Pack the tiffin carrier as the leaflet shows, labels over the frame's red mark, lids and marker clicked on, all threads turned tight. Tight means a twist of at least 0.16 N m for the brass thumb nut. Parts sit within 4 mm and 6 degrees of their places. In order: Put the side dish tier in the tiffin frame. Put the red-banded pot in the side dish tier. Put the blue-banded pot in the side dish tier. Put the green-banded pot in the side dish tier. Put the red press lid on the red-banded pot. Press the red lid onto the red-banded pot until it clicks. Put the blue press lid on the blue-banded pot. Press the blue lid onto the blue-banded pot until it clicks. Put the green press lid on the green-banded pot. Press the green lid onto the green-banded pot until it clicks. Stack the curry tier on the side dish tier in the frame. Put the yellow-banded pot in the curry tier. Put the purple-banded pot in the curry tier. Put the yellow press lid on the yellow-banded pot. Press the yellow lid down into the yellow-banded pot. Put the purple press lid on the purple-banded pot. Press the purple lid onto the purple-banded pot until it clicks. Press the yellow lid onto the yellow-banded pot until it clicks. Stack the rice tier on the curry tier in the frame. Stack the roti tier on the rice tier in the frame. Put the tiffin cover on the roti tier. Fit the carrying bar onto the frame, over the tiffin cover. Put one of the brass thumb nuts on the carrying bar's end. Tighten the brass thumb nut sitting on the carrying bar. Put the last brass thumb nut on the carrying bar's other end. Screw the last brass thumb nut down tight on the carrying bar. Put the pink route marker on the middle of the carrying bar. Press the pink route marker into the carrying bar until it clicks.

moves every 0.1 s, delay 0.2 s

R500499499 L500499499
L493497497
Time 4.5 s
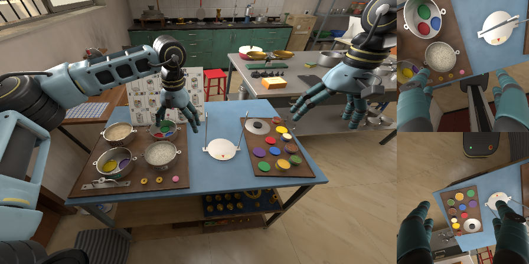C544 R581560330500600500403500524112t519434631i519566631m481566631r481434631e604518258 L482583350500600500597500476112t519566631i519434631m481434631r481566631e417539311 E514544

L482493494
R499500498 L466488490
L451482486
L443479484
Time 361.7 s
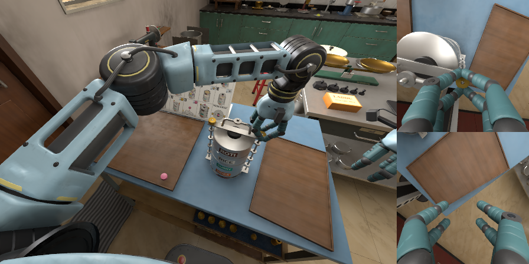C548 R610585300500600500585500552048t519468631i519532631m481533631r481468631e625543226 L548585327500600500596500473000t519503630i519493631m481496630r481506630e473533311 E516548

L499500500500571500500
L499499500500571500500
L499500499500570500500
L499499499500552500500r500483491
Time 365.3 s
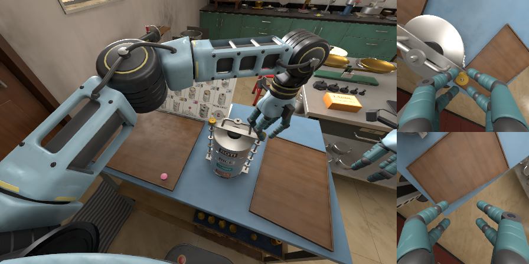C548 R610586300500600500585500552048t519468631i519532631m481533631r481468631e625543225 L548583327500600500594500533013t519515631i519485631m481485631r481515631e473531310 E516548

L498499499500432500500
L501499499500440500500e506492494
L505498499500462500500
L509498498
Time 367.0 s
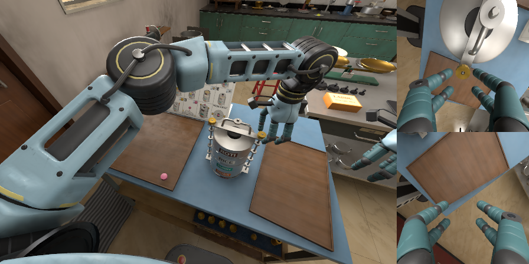C548 R610585300500600500585500552048t519468631i519532631m481533631r481468631e625543225 L553585326500600500508500600034t519525631i519475631m481475631r481525631e478530307 E516548

Lt500494500i500505500m500505500r500494500
Lt500499500i500505500m500505500r500494500
Li500501500m500505500r500494500
Lm500505500r500494500
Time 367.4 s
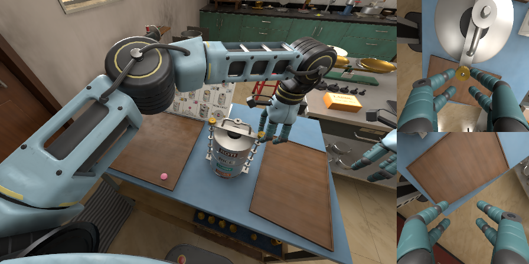C548 R610585300500600500585500552048t519468631i519532631m481533631r481468631e625543225 L552586326500600500516500599023t519519632i519480631m481480631r481519631e478530307 E516548

Lm500505500r500494500
Lm500505500r500494500
Lm500505500r500494500
L498499499m500505500r500495500
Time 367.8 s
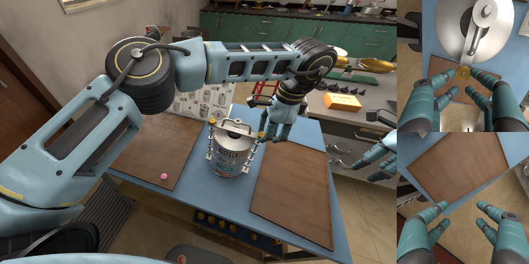C548 R610585299500600500585500552048t519468631i519532631m481533631r481468631e625543225 L552586326500600500516500599023t519519632i519480632m481486631r481511631e478530307 E516548

Lm500505500
Lm500505500
Lt500489496i500515495m500513494r500486493
Lt500480491i500528487m500525484r500473483
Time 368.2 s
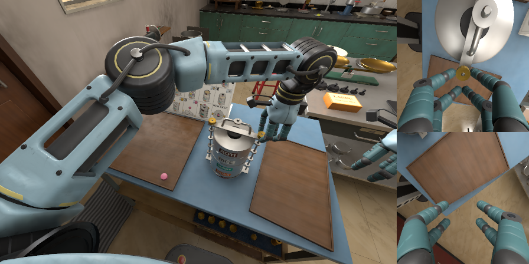C548 R610585299500600500585500552048t519468631i519532631m481533631r481468631e625543225 L552585326500600500516500599023t519519632i519480632m481491631r481506632e477530307 E516548

Lt500474487i500537478m500533475r500465473
hold
hold
hold
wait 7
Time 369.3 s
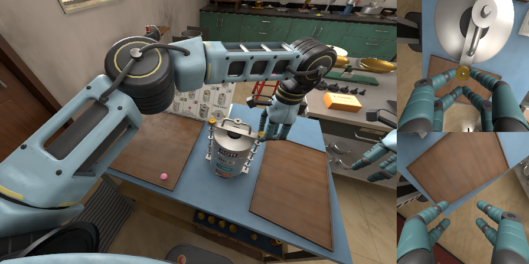C548 R610585299500600500585500552048t519468631i519532631m481533631r481468631e624543225 L552586326500600500517500599018t519517630i519483631m481494630r481504631e477530307 E516548

L498498498
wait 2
L498498498500504500500
L497498497500508500500
L497498497500510500500
L497498497500511500500
L497498497500511500500
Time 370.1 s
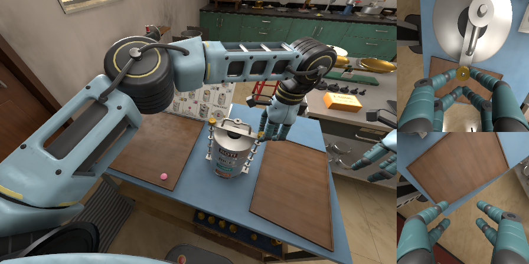C548 R610585299500600500585500552048t519468631i519532631m481533631r481468631e624543225 L552586325500600500522500597018t519517630i519483631m481494630r481504631e477530307 E516548

L497498497500512500500
L497498497500512500500
L497498497501512500500
L497499497501511500500
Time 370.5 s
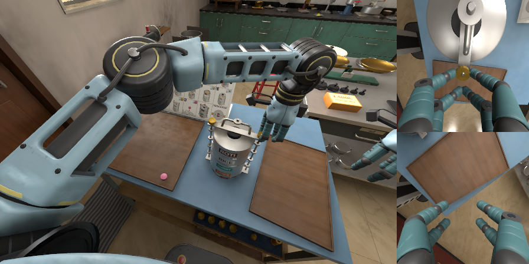C548 R610585299500600500585500552048t519468631i519532631m481533631r481468631e624543225 L552585325500600499535501594018t520517630i519483631m481494630r481504631e476530308 E516548

L497498497500511500500
L497498498500509500500
L497498498500507500500
L498499498500505500500
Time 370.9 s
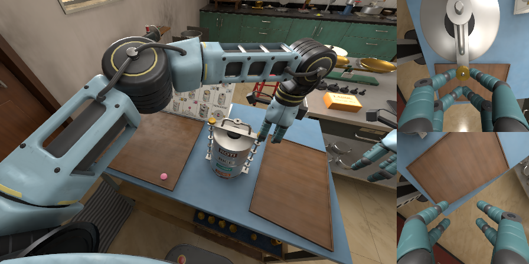C548 R610585299500600500585500552048t519468631i519532631m481533631r481468631e624543225 L551585324500600500547500588018t520517630i519483631m481494630r481504631e476530308 E516548

L498499498500504500500
L498499498500504500500
L497498498501505500500
L497498499501505500500i501537478
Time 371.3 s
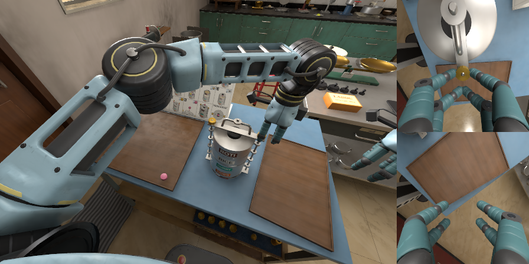C548 R610585299500600500585500552048t519468631i519532631m481533631r481468631e624543225 L551586324500600499552500586018t520517630i519483631m481494630r481504631e476530308 E516548

L497498499500505500500
L498498499500504500500
L498499499500504500500
L498499498501504500500
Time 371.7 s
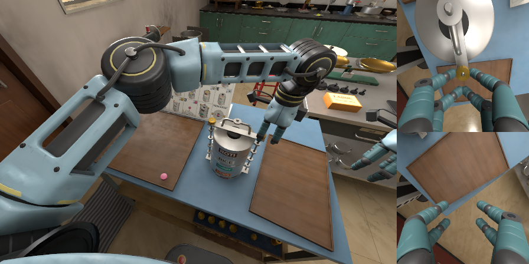C548 R610585299500600500585500552048t519468631i519532631m481533631r481468631e624543225 L551585324500600500556500583018t520517630i519483631m481494630r481504631e475530309 E516548

L497499498500505500500t498476489i501537478
L497498499500505500500i501537478
L497498499500505500500i501537477
L498498498500505500500i501537477
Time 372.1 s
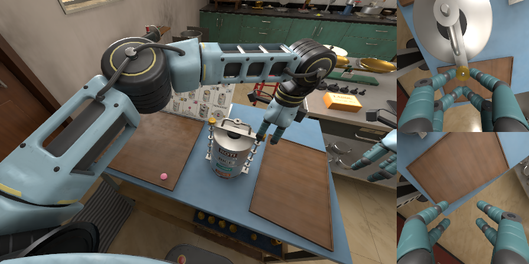C548 R610586300500600500585500552048t519468631i519532631m481533631r481468631e624543225 L551586324500600500560500580018t520517630i519483631m481494630r481504631e475530309 E516548

L500498497501504500500i501536478
L500498497501504500500i501536478
L500498497500504500500i501536478
L499498497i501536478
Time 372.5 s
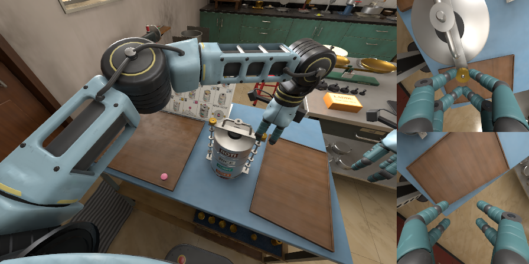C548 R610585299500600500585500552048t519468631i519532631m481533631r481468631e625543225 L551585324500600500564500577017t518516630i519483631m481494630r481504631e475530308 E516548

Li501536478
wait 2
Lt500488495i501520491m500518490r500481489
Lt501500500i500501500m500501500r500501500
L500497498t500502500i500498500m500498500r500502500
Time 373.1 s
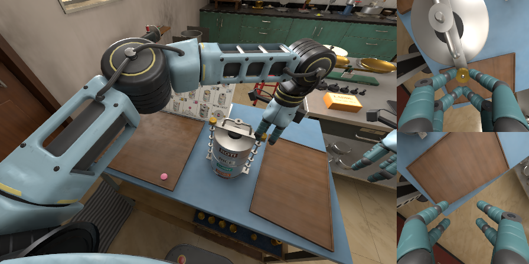C548 R610585299500600500585500552048t519468631i519532631m481533631r481468631e625543225 L551585323500600499566501575017t518516630i519483631m481494630r481504631e475530309 E516548

Lt500504500i500496500m500496500r500504500
Lt499510500i500490500m500484500r500515500
L499499499501498500500t499512500i500489500m500484500r500518500
L499500501501490499500t500505500i500494500m500487500
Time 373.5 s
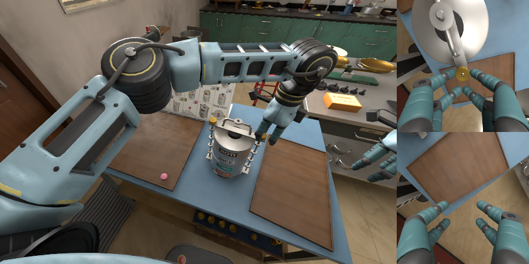C548 R610585299500600500585500552048t519468631i519532631m481533631r481468631e625543225 L551585323500600499566501575025t519520631i519479631m481491631r481508631e475530309 E516548

L500500502500480499500t500498500i500501500
L501499503500472499500m500497500
L501499503500470500500
L501499504500469500500
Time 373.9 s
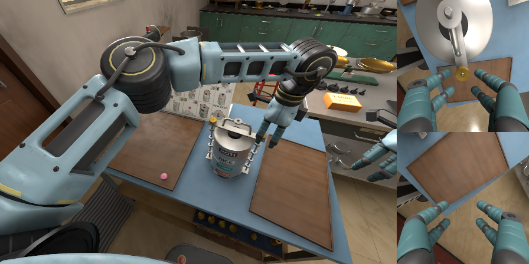C548 R610585300500600500585500552048t519468631i519532631m481533631r481468631e625543225 L551585324501600500555500584038t518527631i519473631m481476631r481524632e475530309 E516548

L500499504500471500500
L499499503500480500500
L498499501500490500500
hold
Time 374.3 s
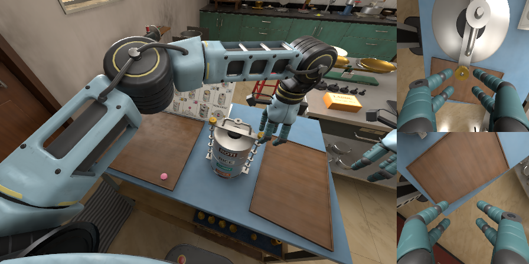C548 R610585300500600500585500552048t519468631i519532631m481533631r481468631e625543226 L552585326500600500525500597034t518525631i519475631m481475631r481525631e477530308 E516548

hold
hold
L500500499500493499500
L501501498500487499500t500495500i500505500m500505500r500494500
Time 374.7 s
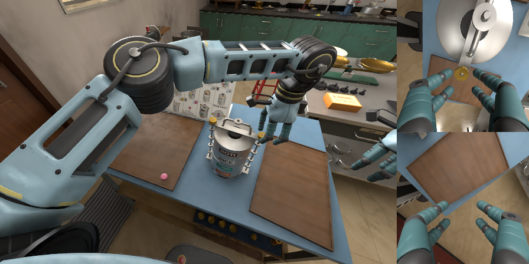C548 R610585300500600500585500552048t519468631i519532631m481533631r481468631e625543225 L552585326500600500516500599034t518525631i519475631m481475631r481525631e477530308 E516548

L501501498500487500500
Lt500495500i500506500m500505500r500494500
L499499499t500495500i500506500m500505500r500494500
Lt501500500i500505500m500505500r500494500
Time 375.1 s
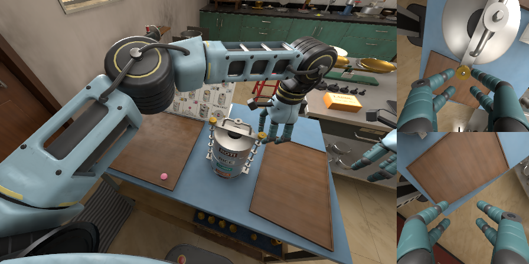C548 R610585300500600500585500552048t519468631i519532631m481533631r481468631e625543225 L553585326501600500504500600026t518521631i519479631m481479631r481520631e477530307 E516548

Lt500501500i500503500m500505500r500494500
Li500500499m500505500r500494500
Lm500505500r500494500
Lm500505500r500494500
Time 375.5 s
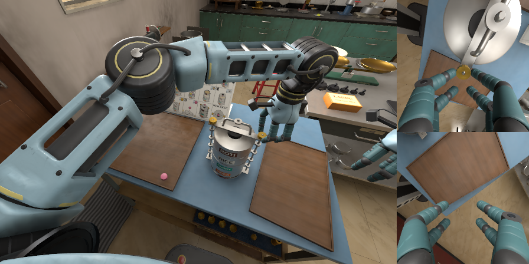C548 R610585300500600500585500552048t519468631i519532631m481533631r481468631e625543225 L553585326500600500503500600023t519521631i519482632m481485631r481514631e478530307 E516548

Lm500505500r500494500
Lm500505500r500494500
Lm500505500
Lt500499500r500498499
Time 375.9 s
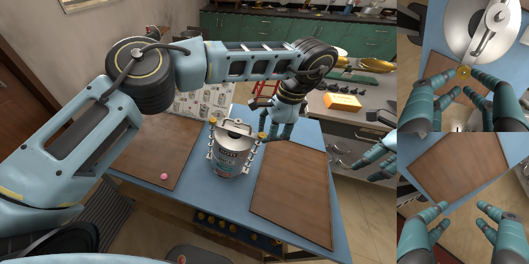C548 R610585300500600500585500552048t519468631i519532631m481533631r481468631e625543225 L553585326500600500503500600024t518521631i519481631m481490631r481507632e478530307 E516548

Lt500490497i500514495m500514493r500485492
Lt500480492i500528487m500526483r500472482
Lt500475488i500536479m500534474r500465473
hold
Lm500533476
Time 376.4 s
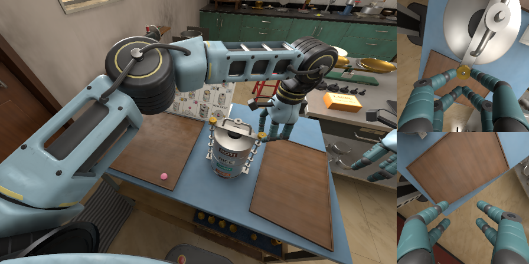C548 R610585300500600500585500552048t519468631i519532631m481533631r481468631e625543225 L553585326500600500503500600018t518518630i519483630m481494630r481504631e478530307 E516548

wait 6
L498499498500504500500
L498499498500508500500
L498499497500511500500
L498499497501511500500
L498499497501511500500
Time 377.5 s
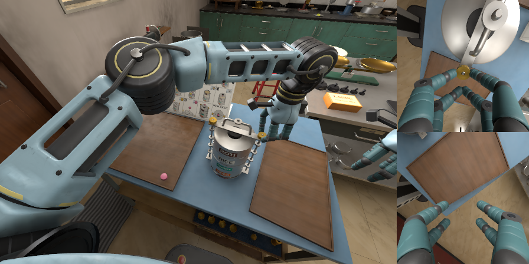C548 R610585299500600500585500552048t519468631i519532631m481533631r481468631e624543225 L553585325500600500508500600018t519518630i519483630m481494630r481504631e477530307 E516548

L498499497500511500500
L498499499500500500500
hold
hold
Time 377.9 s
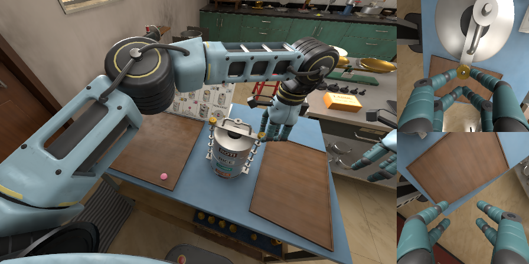C548 R610585299500600500585500552048t519468631i519532631m481533631r481468631e624543225 L553585325500600500520500598018t519518630i519483630m481494630r481504631e477530307 E516548

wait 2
Lt499478490i500534480m500531477r500467475
Lt500489496i500518493m500516491r500483490
L498498499t500501500i500499500m500499500r500501500
Lt500502500i500498500m500498500r500502500
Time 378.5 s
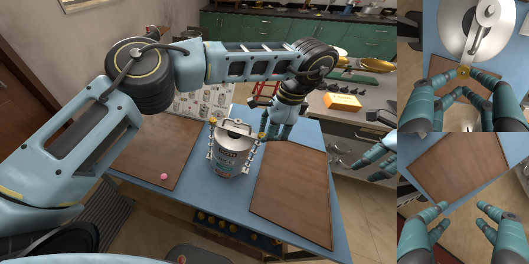C548 R610585299500600500585500552048t519468631i519532631m481533631r481468631e624543225 L553585325500600500516500599018t519518630i519483630m481494630r481504631e477530307 E516548

Lt500504500i500496500m500496500r500504500
Lt500507500i500493500m500487500r500513500
Lt500507500i500493500m500486500r500516500
Lt499502501i500497500
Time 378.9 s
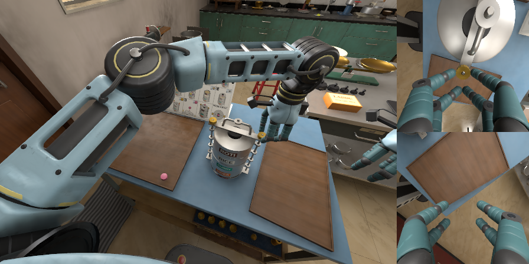C548 R610585300500600500585500552048t519468631i519532631m481533631r481468631e625543225 L553585325500600500516500599026t519522630i519479631m481490631r481507631e477530307 E516548

Lt499497501i500501500
hold
Lt500498500
L499500499r500501500
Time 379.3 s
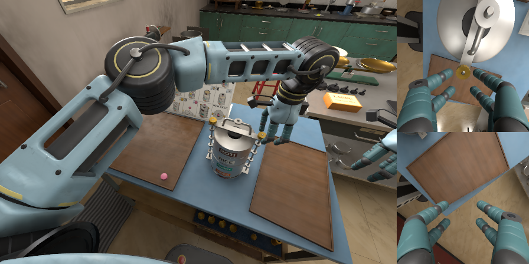C548 R610585300500600500585500552048t519468631i519532631m481533631r481468631e625543225 L553585325500600500516500599032t518524631i519476631m481478631r481522631e477530307 E516548

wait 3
L498486499
L498471499t500502500i500498500m500497500r500503500
L496458499500498500500
L493454498500495500500t500502500
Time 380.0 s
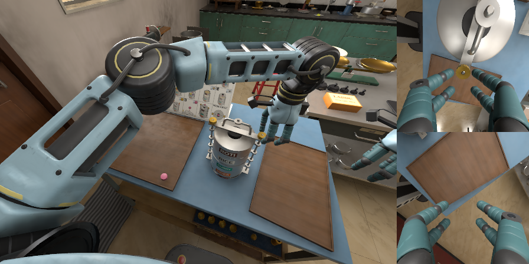C548 R610585300500600500585500552048t519468631i519532631m481533631r481468631e625543225 L553584325500600500516500599030t518523631i519477631m481477631r481523631e478529307 E516548

L482464499500492500500
L469477498500490500500
L452490498500487500500
L440496498500485500500
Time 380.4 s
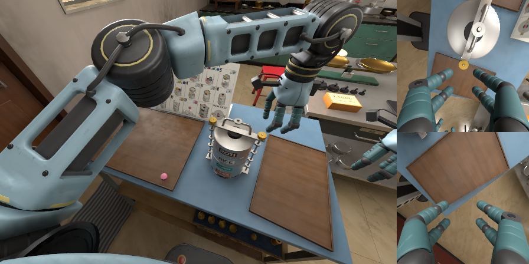C548 R610586300500600500585500552048t519468631i519532631m481533631r481468631e624543226 L551570325500600500511500599034t518525631i519475631m481475631r481526631e476523305 E516548

L433499497499483500500
L433501496499483500500
L443506496499485500500
L453514497499487501500
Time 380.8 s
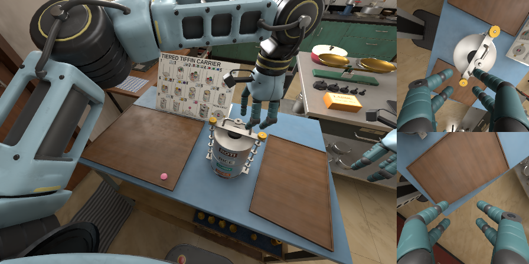C548 R610585300500600500585500552048t519468631i519532631m481533631r481468631e625543225 L533567325501600501494499600034t518526631i519475631m481474631r481526631e456519311 E516548

L456527498499486501500
L453540498499484501500e456511500
L449550498499482500500
L446555497499480500500
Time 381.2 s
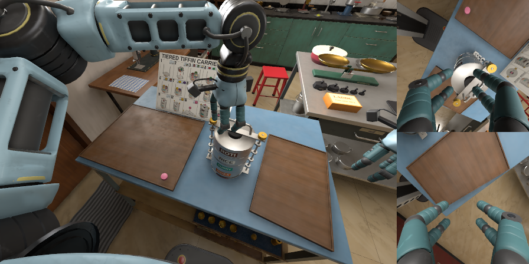C548 R610585300500600500585500552048t519468631i519532631m481533631r481468631e625543225 L515571324502600501477499597034t518526631i519475631m481474631r481526631e438519313 E516548

L446557496499480500500
L448559496499480500500
L449559497500480500500
L450559497500480501500
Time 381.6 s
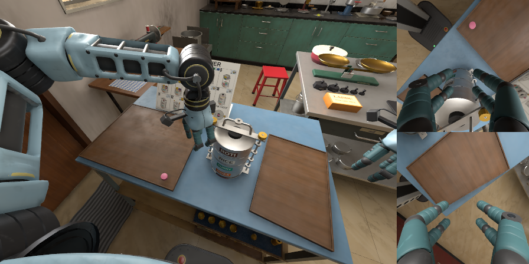C548 R610585299500600500585500552048t519468631i519532631m481533631r481468631e625543225 L497590324502600501455500589034t518526631i519475631m481474631r481526631e421525311 E516548

L451557497500480501500e465523486
L455553496500482500500e470523485
L464542497500486500500e476523487
L474530497500490500500e480522489
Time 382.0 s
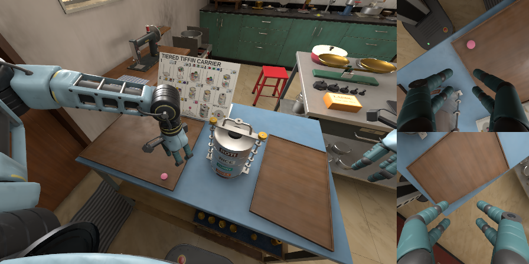C548 R610585300500600500585500552048t519468631i519532631m481533631r481468631e625543225 L480611323501600501434500576034t518525631i519475631m481474631r481526631e407535307 E516548

L485516498500494501500e489515494
L493507499
hold
hold
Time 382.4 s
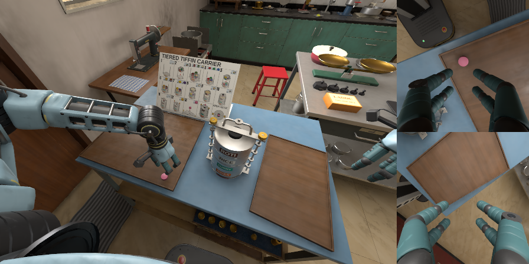C548 R610585300500600500585500552048t519468631i519532631m481533631r481468631e625543225 L469624323502600501424501565034t518525631i519475631m481474631r481526631e399543303 E516548

hold
hold
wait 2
L501499499
hold
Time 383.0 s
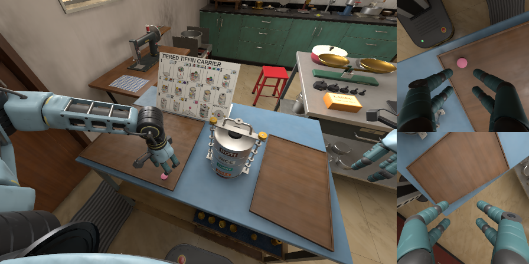C548 R610585300500600500585500552048t519468631i519532631m481533631r481468631e625543226 L469624323501600501424500565034t518525631i519475631m481474631r481526631e399543303 E516548

hold
hold
L499511499
L500521498
L500528498
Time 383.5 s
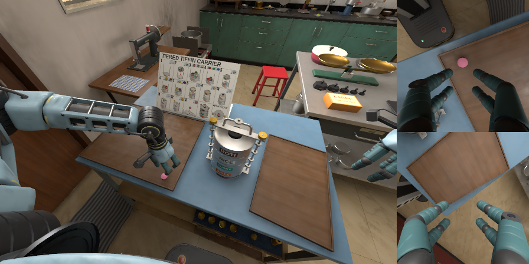C548 R610585300500600500585500552048t519468631i519532631m481533631r481468631e625543226 L469624323501600501424500565034t518525631i519475631m481474631r481526631e399543303 E516548

L500527498
L499524498e504515504
L499520499
L499513499
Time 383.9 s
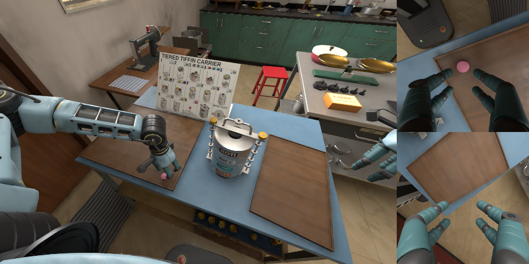C548 R610585300500600500585500552048t519468631i519532631m481533631r481468631e625543225 L469632322501600501424500565034t518525631i519475631m481474631r481526631e401546305 E516548

hold
hold
hold
Lt500494500i500505500m500506500r500493500
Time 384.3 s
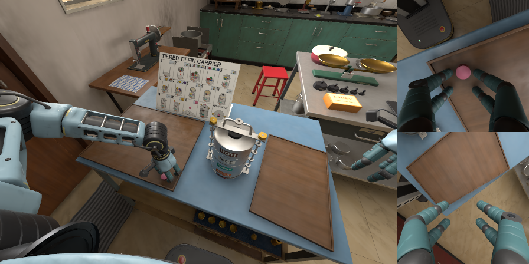C548 R610586300500600500585500552048t519468631i519532631m481533631r481468631e625543225 L469638322501600501424500565034t518525631i519475631m481474631r481526631e402549306 E516548

Lt500488500i500511500m500512500r500487500
L500500499t500488500i500511500m500512500r500487500
Li500511500m500511500r500494500
L500501499t500500499i500499499m500505500r500494499
Lt500495498i500504498m500501499r500498499
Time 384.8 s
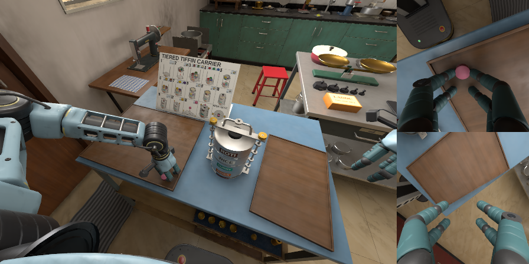C548 R610586300500600500585500552048t519468631i519532631m481533631r481468631e625543226 L469638322501600501424500565022t519518632i519480632m481483631r481516632e402549306 E516548

Lt500491497i500509497m500504498r500492497
Lt500488496i500516495m500510495r500489495
Lt500487496i500518494m500512495r500487495
Lr500491496
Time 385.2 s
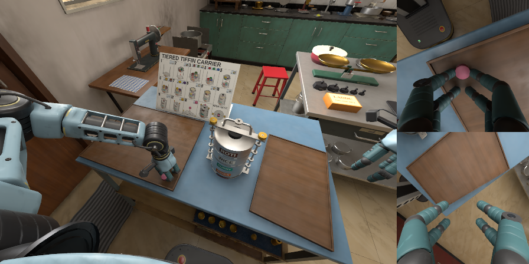C548 R610586300500600500585500552048t519468631i519532631m481533631r481468631e625543226 L469638322501600501424500565021t519518632i519480631m481489630r481511630e402549306 E516548

Lm500507497
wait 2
L499495499
L500487499
L502471500
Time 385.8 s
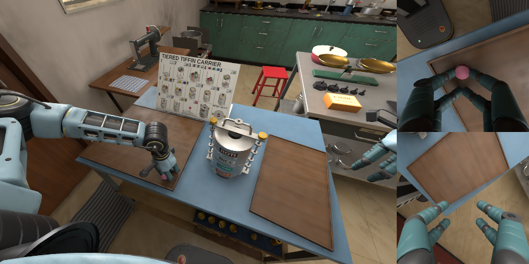C548 R610586300500600500585500552048t519468631i519532631m481533631r481468631e625543226 L469638322501600501424500565020t519517631i519481631m481493628r481505628e402549306 E516548

L507458501
L518447504
L529442507500500500500
L538440509e527474516
